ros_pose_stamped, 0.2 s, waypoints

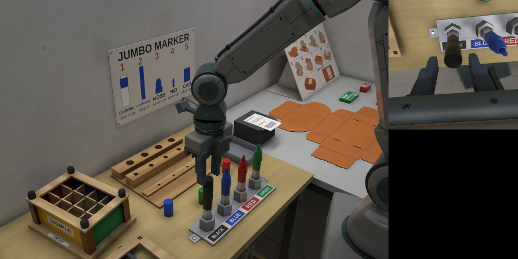R 444 53 162, 0 0 -100, -30 -95 0, 40. Camera 204 667 652, 36 -79 -49, -91 -41 0
pose: {position: {x: 0.4443, y: 0.0531, z: 0.1617}, orientation: {x: 0.988, y: -0.153, z: -0.001, w: 0.001}}
gripper: {position: 0.0399}

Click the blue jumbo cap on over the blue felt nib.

pose: {position: {x: 0.4719, y: 0.0515, z: 0.1847}, orientation: {x: 0.983, y: -0.184, z: -0.001, w: 0.001}}
